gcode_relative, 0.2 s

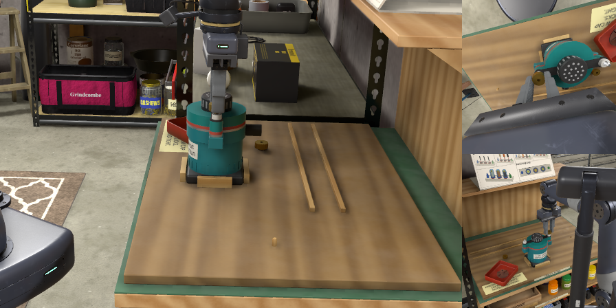R 390 274 171, -1 0 -100, -62 78 0, 25. Camera 1040 -715 525, -50 79 -35, 84 54 3

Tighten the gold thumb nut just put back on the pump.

G91 G1 X0.1 Y-0.2 Z-0.3 A-0.1 B-0.6 C-23.6 S14.7
